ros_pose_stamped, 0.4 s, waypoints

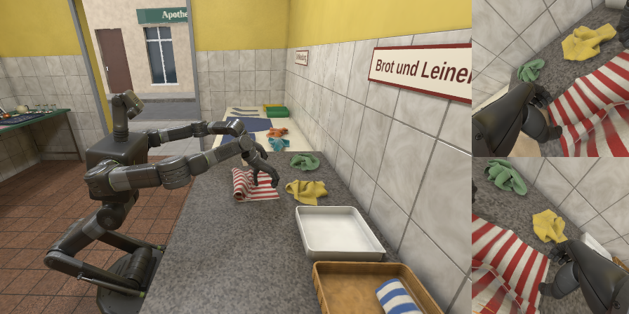R 703 -108 67, -1 0 -100, 100 0 -1, 54, tips 15 12 125, 21 82 125, 4 82 125, -13 82 122, -28 85 109. L 690 109 65, -1 -1 -100, -100 -6 1, 55, tips 15 -12 124, 21 -81 125, 4 -82 125, -12 -82 122, -28 -84 109. Base. Camera 564 -1005 604, 1 91 -41, 100 -3 -3
right_pose: {position: {x: 0.7034, y: -0.1082, z: 0.0674}, orientation: {x: -0.707, y: -0.707, z: 0.003, w: 0.002}}
right_gripper: {position: 0.0544}
right_thumb: {thumb_x: 0.0151, thumb_y: 0.0122, thumb_z: 0.1246}
right_index: {index_x: 0.0213, index_y: 0.0815, index_z: 0.1254}
right_middle: {middle_x: 0.0041, middle_y: 0.0818, middle_z: 0.1252}
right_ring: {ring_x: -0.0128, ring_y: 0.0823, ring_z: 0.1219}
right_little: {little_x: -0.0277, little_y: 0.0845, little_z: 0.1094}
left_pose: {position: {x: 0.6895, y: 0.1088, z: 0.0651}, orientation: {x: 0.727, y: -0.687, z: -0.002, w: 0.005}}
left_gripper: {position: 0.0548}
left_thumb: {thumb_x: 0.0151, thumb_y: -0.0119, thumb_z: 0.1239}
left_index: {index_x: 0.0211, index_y: -0.0813, index_z: 0.1252}
left_middle: {middle_x: 0.0038, middle_y: -0.0821, middle_z: 0.1249}
left_ring: {ring_x: -0.0121, ring_y: -0.0823, ring_z: 0.1217}
left_little: {little_x: -0.0277, little_y: -0.0844, little_z: 0.1091}
base: {forward: 0.0000, left: 0.0000, turn_left: 0.000}

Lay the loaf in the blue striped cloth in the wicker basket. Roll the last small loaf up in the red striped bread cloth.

right_pose: {position: {x: 0.7328, y: -0.1028, z: 0.0484}, orientation: {x: -0.695, y: -0.719, z: -0.001, w: -0.001}}
right_gripper: {position: 0.0546}
right_thumb: {thumb_x: 0.0152, thumb_y: 0.0120, thumb_z: 0.1246}
right_index: {index_x: 0.0212, index_y: 0.0817, index_z: 0.1254}
right_ring: {ring_x: -0.0128, ring_y: 0.0825, ring_z: 0.1219}
right_little: {little_x: -0.0277, little_y: 0.0846, little_z: 0.1094}
left_pose: {position: {x: 0.7116, y: 0.1094, z: 0.0476}, orientation: {x: 0.742, y: -0.670, z: 0.000, w: 0.004}}
left_gripper: {position: 0.0551}
left_thumb: {thumb_x: 0.0152, thumb_y: -0.0117, thumb_z: 0.1239}
left_index: {index_x: 0.0210, index_y: -0.0822, index_z: 0.1252}
left_middle: {middle_x: 0.0038, middle_y: -0.0822, middle_z: 0.1249}
left_ring: {ring_x: -0.0121, ring_y: -0.0825, ring_z: 0.1217}
left_little: {little_x: -0.0277, little_y: -0.0846, little_z: 0.1091}
base: {forward: -0.0001, left: -0.0001, turn_left: 0.000}
